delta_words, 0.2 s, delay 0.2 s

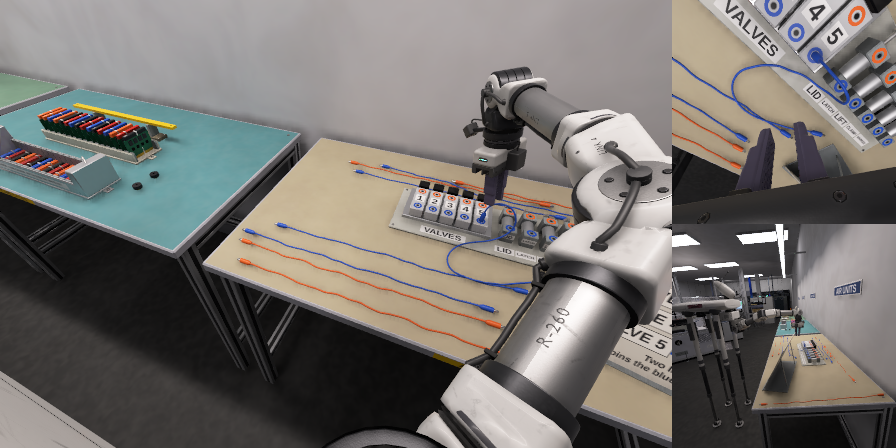R 349 415 526, 16 97 -18, 81 -2 58, 21. Base. Camera 592, 0 69 73, 100 0 0

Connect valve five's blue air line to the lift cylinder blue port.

R right 22 down 18 near 70 tipaway 19 cw 36 tipleft 7 B500500500
